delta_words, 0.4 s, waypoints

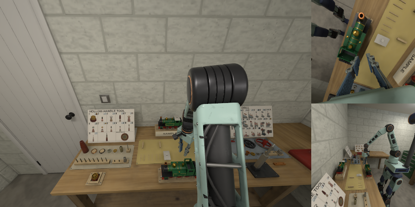R 181 599 449, 1 100 0, -66 0 75, 28. Base. Camera 761, 0 48 88, 100 0 0

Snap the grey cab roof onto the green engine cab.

R left 54 down 39 away 44 ccw 31 B500500500
